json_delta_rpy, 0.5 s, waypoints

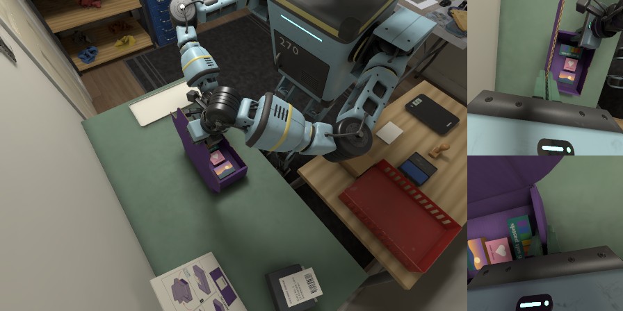R 527 -108 43, 42 -6 -91, -13 -99 0, 9. L 606 44 279, 17 -36 -92, -97 13 -22, 2. Base. Camera 789 378 857, -34 -34 -87, -75 66 4

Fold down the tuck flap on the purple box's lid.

{"right": {"position": {"x": -0.6, "y": -0.9, "z": -1.9}, "rotation": {"roll": -0.2, "pitch": 0.1, "yaw": -0.2}, "grip": 0.00}, "left": {"position": {"x": -22.0, "y": 3.5, "z": -10.2}, "rotation": {"roll": -3.6, "pitch": -26.3, "yaw": 0.8}, "grip": 0.00}, "base": {"forward": 0.0, "left": -0.1, "turn_left": 0.0}}
